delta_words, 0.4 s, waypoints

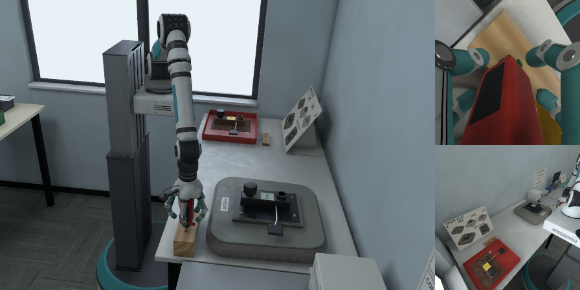R -62 803 1046, 0 100 1, 16 -1 99, 68, tips 0 -42 146, 40 -13 146, 25 34 147, -25 34 147, -40 -13 146. Base. Camera 948, 2 45 89, 100 -5 0

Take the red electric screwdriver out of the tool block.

R down 5 away 1 tipnear 1 ccw 1 open 1t500500500i500500500m499500500r500501500l499500500 B500500500
